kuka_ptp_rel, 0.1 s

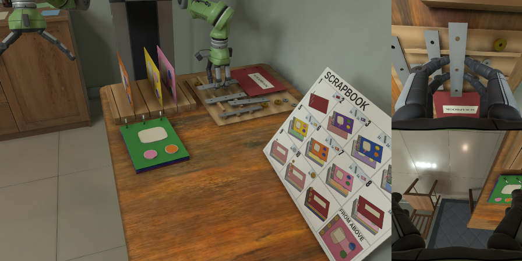R joints 15 -10 63 72 53 -132 -69, 551 -299 241, 34 0 -94, -23 97 -9, 126, tips 18 -101 127, 18 101 129, -18 102 129, -18 -103 128. L joints 13 -32 57 74 42 -122 43, 394 267 55, 0 0 -100, -97 -23 0, 23, tips 18 19 146, 18 -19 146, -18 -19 146, -18 20 146. Torso joints 742. Base. Camera 1484 44 654, -80 10 -59, 13 99 0

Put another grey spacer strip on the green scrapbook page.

L: PTP_REL {A1 -2.19, A2 3.67, A3 -0.41, A4 -3.47, A5 -0.17, A6 0.32, A7 2.01}
L: GRIP(8.0)
